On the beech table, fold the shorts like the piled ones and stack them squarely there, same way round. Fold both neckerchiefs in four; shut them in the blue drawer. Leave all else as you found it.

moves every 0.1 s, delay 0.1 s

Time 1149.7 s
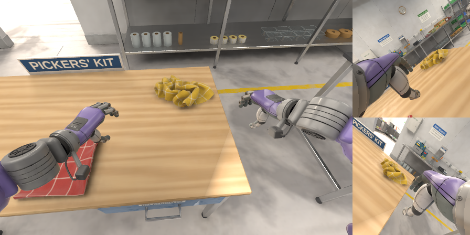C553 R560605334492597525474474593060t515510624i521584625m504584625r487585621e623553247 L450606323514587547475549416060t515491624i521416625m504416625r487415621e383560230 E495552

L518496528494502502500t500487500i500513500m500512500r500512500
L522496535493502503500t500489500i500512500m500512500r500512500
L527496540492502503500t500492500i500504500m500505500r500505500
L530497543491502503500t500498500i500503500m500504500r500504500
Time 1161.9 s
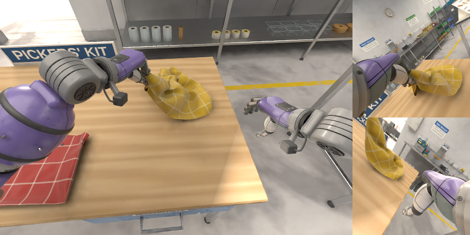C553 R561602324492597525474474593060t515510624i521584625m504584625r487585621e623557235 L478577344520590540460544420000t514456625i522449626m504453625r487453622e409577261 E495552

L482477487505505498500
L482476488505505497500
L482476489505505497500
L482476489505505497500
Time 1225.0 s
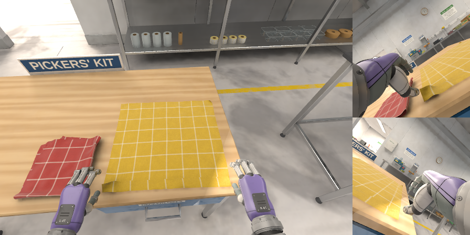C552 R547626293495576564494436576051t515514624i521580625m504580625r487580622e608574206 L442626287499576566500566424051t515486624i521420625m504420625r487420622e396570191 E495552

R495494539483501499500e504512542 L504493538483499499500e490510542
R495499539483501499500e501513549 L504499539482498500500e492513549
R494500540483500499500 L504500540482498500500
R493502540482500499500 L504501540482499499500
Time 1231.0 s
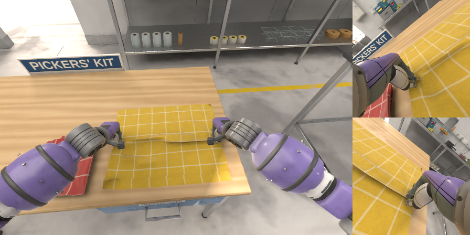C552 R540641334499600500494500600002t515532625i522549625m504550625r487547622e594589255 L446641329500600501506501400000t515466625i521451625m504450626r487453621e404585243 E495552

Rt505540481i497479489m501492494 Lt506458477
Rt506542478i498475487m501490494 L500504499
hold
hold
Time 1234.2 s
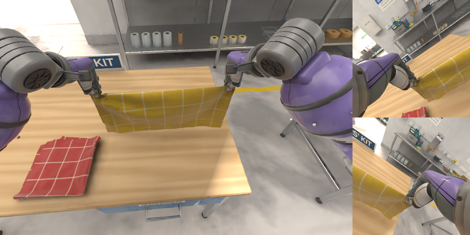C553 R540580342499599513493487599000t516536624i521549625m508549625r487547622e597573275 L445580335499599513507513401000t515464625i521451625m505451626r487453621e397569258 E495552

R500500500
hold
hold
hold
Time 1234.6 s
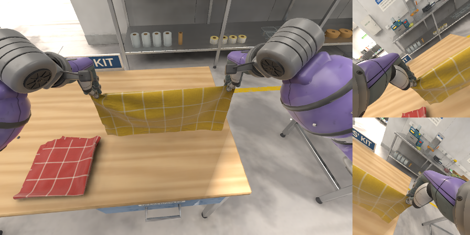C553 R540580342499599513493487599000t516536624i521549625m508549625r487547622e597573275 L445580335499599513507513401000t515464625i521451625m505451626r487453621e397569258 E495552

hold
hold
hold
hold
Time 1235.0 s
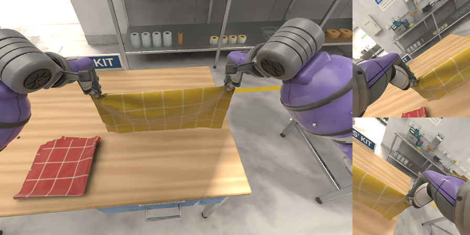C553 R540580342499599513493487599000t516536624i521549625m508549625r487547622e597573275 L445580335499599513507513401000t515464625i521451625m505451626r487453621e397569258 E495552

hold
hold
hold
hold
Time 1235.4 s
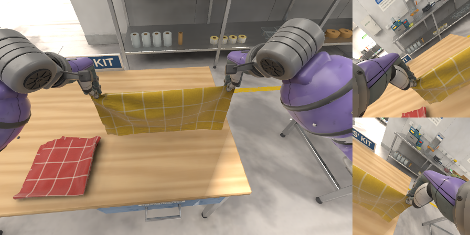C553 R540580342499599513493487599000t516536624i521549625m508549625r487547622e597573275 L445580335499599513507513401000t515464625i521451625m505451626r487453621e397569258 E495552

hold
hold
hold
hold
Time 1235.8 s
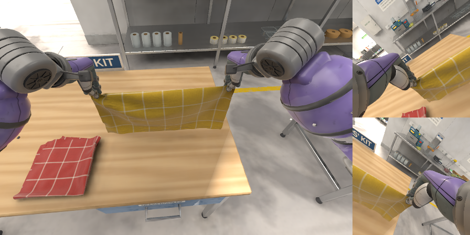C553 R540580342499599513493487599000t516536624i521549625m508549625r487547622e597573275 L445580335499599513507513401000t515464625i521451625m505451626r487453621e397569258 E495552

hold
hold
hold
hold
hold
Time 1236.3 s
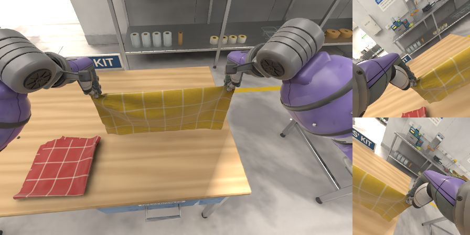C553 R540580342499599513493487599000t516536624i521549625m508549625r487547622e597573275 L445580335499599513507513401000t515464625i521451625m505451626r487453621e397569258 E495552

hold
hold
R499500505501500500500 L500500505
R499501510502500500500 L499501510501500500500
R499503514503500500500 L499502514503500501500
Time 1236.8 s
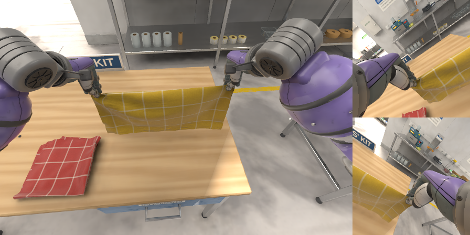C552 R540580344499599514493486599000t516536624i521549625m508549625r487547622e596573276 L445580337499599514507514401000t515464625i521451625m505451626r487453621e397569259 E495552

R499503515503500500500 L499504515503500501500
R499505515503500500500 L499505515504500500500
R499506515504500501500 L499507515504500500500
R499509512505500501500 L499509512505500500500
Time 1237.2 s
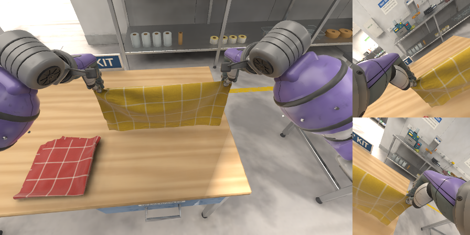C553 R539582350499598518493482598000t516536624i521550625m508549625r487547622e595574276 L444582343499598518507518402000t515464625i521451625m505451626r487453621e399570260 E495552

R500512508505500500500 L499511508505500500500
R500517501506500500500 L499517501506500500500
R501521495507500501500 L500522495507500501500e495508481
R501521489507499501500 L501521489507500501500
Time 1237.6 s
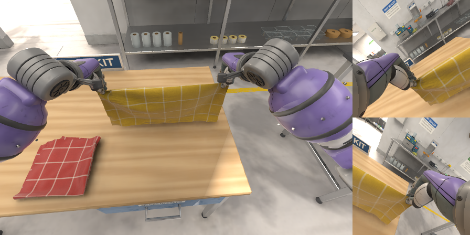C553 R539588353499597526494474596000t516536624i521550625m508549625r487547622e595577273 L444588346499597526507526404000t515464625i521451625m505451626r487453621e399573257 E495552

R501517485506500500500 L502517485506500500500
R501513481505500500500 L502514481505500500500
R501512477504500501500 L501511477504500500500
R502510473504500500500 L501509473504500501500
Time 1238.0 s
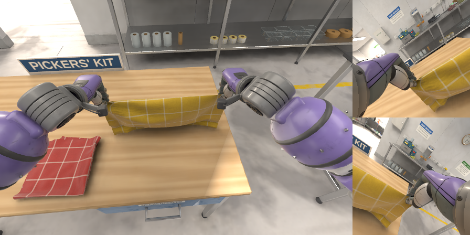C553 R540595346498594534493466594000t516536624i521550625m508549625r487547622e598581263 L445595339498594534507534406000t515464625i521452625m505451626r487453621e397576248 E495552

R502508472504500500500 L502508472504500501500
R502509474504500500500e512498475 L502509474504500500500
R502510476504500500500 L502511476504500500500
R502512477504500500500 L502513477504500500500
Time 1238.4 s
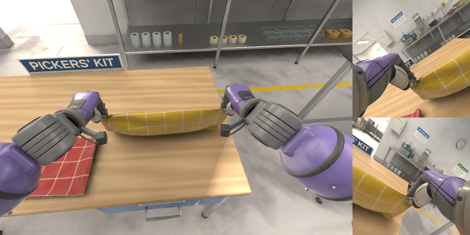C553 R540599335498592539493461592000t516536624i521550625m508549625r487547622e603582252 L445599328497592540507540408000t515464625i521452625m505451626r487453621e394577237 E495552

R501515478504500501500 L502515478503500500500
R502517479504500501500 L501516479503500500500
R502517480503500500500 L501517480504500501500e498500478
R502518480503500500500 L502519480504500501500e500500478
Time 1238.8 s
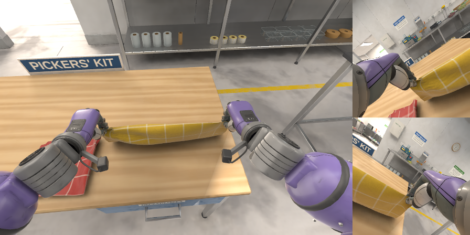C553 R541605326497589545494455589000t516536624i521550625m508549625r487547622e606582241 L446605319497590544507544411000t515464625i521452625m505451626r487453621e393577226 E495552

R501518481503500500500 L502518481503500500500e502501478
R501519481504500500500 L501518481503499500500e503501478
R501520481504500500500 L501519481504499500500e503502478
R502519482503500500500 L501519482504500500500
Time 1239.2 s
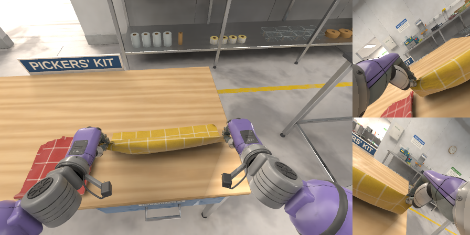C553 R542613318497587549494451587000t516536624i521550625m508549625r487547622e607582230 L447613311496587549507549413000t515464625i521452625m505451626r487453621e393577217 E495552

R502519482503500500500 L501520482503500501500
R501519482504500500500e496500477 L501520482503500501500
R501521482504500501500e495500478 L502520482504500500500
R501520483503500501500e494500479 L501520483504500500500
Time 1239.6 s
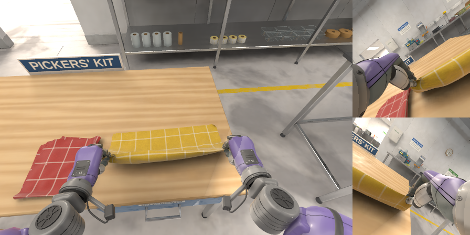C553 R542620311496584554493446584000t516536624i521550625m508549625r487547622e606582220 L447621304496584553506554416000t515464625i521452625m505451626r487453621e395578208 E495552

R501520483503500500500e493501479 L501520483503500500500
R501519483504500500500e492500480 L501519483503500500500
R502519482504500500500e493500481 L502519482503500500500
R502517483503500500500e493499483 L502517482504500501500
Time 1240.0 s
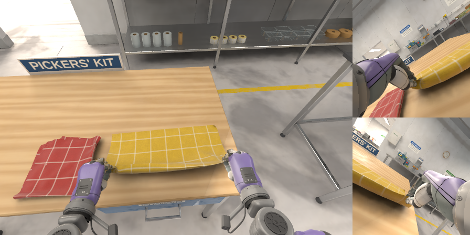C553 R543629304496581558494442581000t516536624i521550625m508549625r487547622e603582211 L448629297496581558506558419000t515464625i521452625m505451626r487453621e399579200 E495552

R501516484503500500500e494500487 L501516484503500501500
R501512487 L501513487503500500500
R501513487502500500500 L501513488502500500500
R501510490502500500500 L500510490502500500500
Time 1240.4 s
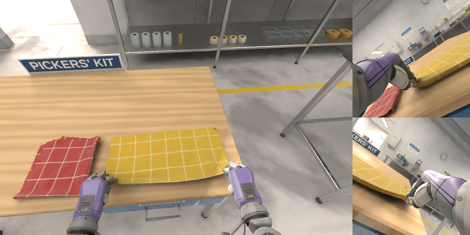C553 R543635297496579561494439579000t516537624i521550625m508549625r487547622e601582205 L448635290496579562506562422000t515464625i521452625m505451626r487453621e402580195 E495552

R501509491502500500500 L500509491502500500500
R500507492 L500508492
R500506494501500501500 L501505494
R500503497 L500503497
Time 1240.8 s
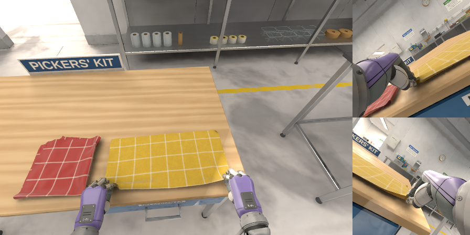C553 R543638293496577563494437577000t516537624i521550625m508549625r487547622e600582203 L449638287496577563506563423000t515464625i521452625m505451626r487453621e403580193 E495552

L500501499
hold
R500500500 L500500500501500500500
hold
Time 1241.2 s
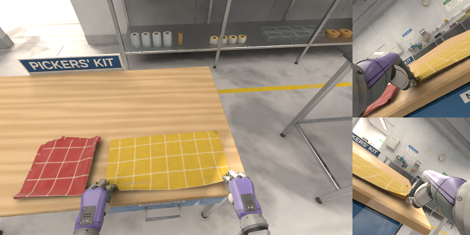C553 R543639293495577563494436577000t516537624i521550625m508549625r487547622e599582203 L449639286496577563506563423000t515464625i521452625m505451626r487453621e404580193 E495552

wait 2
Rt504539479 Lt505460479r500499500
Rt502529486i498484492m497495496r500505500 Lt503470486i498514493m499506495r500495501
Rt500508496i499502498m496508499r500510500 L500499500t501491496i500494500m499493499r499486501
Rt499492500i500514500m498514500r499521502 Lt500507499i500483500m499487500r500484500
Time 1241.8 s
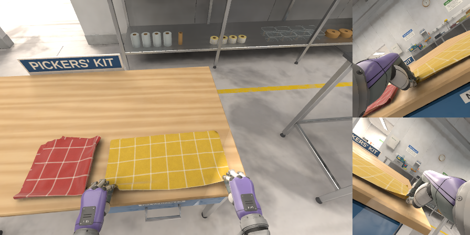C553 R543639293495577563494436577000t516537624i521551626m506550624r487549622e599582203 L449639286496577564506564423000t515464625i522451625m504449625r487450622e404580193 E495552

Rt499488501i500518501m499516501r500515500 Lt500510500i499482500m500485500r501489500
Rt499487502i500514500 Lt500513501i499485500m500488500r501492500
Rt500494501i500505500m499505501r501502499 Lt500506501i500495500m500495500
Rm500501500 Lt500501500
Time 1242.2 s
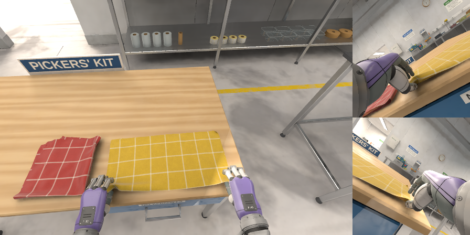C553 R543639293495577564494436577024t515528624i521568625m504567625r487566622e599582203 L449639286496577564506564423025t515472624i521432625m504433625r488435622e404580193 E495552

Ri500499500 Li500502500
R500500500i500499500
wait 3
R500500500
hold
hold
R501496492 L500496492
R503492484 L499492484
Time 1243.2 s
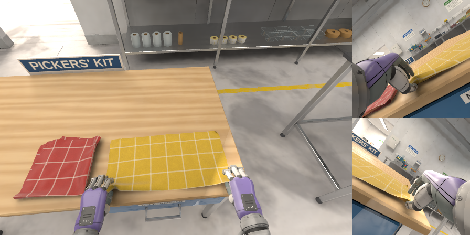C553 R543639293495577563494436577024t515527624i521567626m504567625r488566622e600582203 L449639286496577564506564423024t515473624i521434625m504433625r488433622e404580193 E495552

R504491480 L499491480
R503492482t500501500 L499492482
R502495489 L499495489
hold
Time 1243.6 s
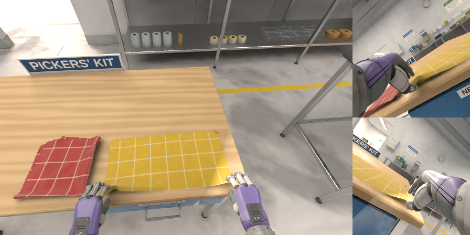C552 R545635286495577563494436577025t515527625i521567626m504567625r488566622e602577199 L448635279496577564506564423024t515473624i521434625m504433625r488433622e401575189 E495552

L500500500
hold
Rt500497500i500502500m500502500r500503500 Lt500504500i500496500m500497500r500496500
R500497501499499499500t500491500i500508500m500508500r500509500 L500497500498502500500t500509500i500491500m500491500r500490500
R500493502497497499500t500486500i500513500m500513500r500512500 L500494501497504500500t500514500i500486500m500486500r500486500
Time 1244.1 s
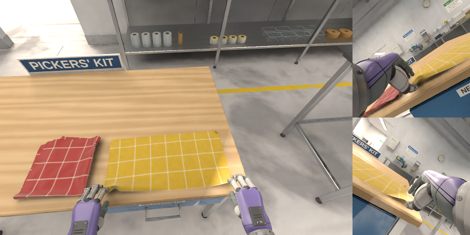C553 R545635285495577564494436577025t515527625i521567626m504567625r488567622e603576199 L448635278496577564506564423026t515473624i521433625m504433625r488433622e401574189 E495552

R500488503495494499500t500485500i500515500m500515500r500513500 L499490502496505501500t500514500i500486500m500486500r500487500
R500486504494493499500r500510500 L500487503495507501500r500491500
R500483506493491498500 L501485504493509501500
R499482508492490498500 L502483504492510501500
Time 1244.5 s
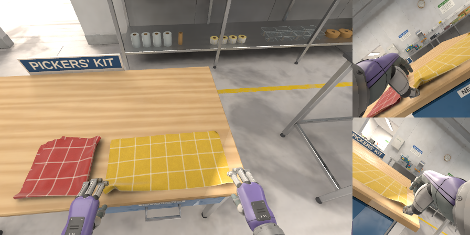C553 R545631286492581558488441580057t515511625i521583626m504583625r488582622e608571201 L448631278500580560499559420057t515489624i521417625m504417625r488417622e395569191 E495552

R498481510491488498500 L503482505491511500500
R496482512490487498500 L504483506490513501500
R495486513490485497500 L506486506490514501500
R494492514491485496500 L506489505491515502500
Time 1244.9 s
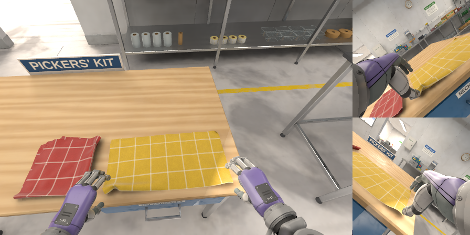C552 R544623289486588545472453584060t515510625i521584626m504584625r488584622e618562214 L450624280507588548485548414059t515490624i521416625m504416625r488415622e385559201 E495552

R491494516493484495500 L508492505493515503500
R488495519494484495500 L510494505494516504500
R485496522495483495500 L513495506494516504500
R483496524495483496500 L515496506494516504500
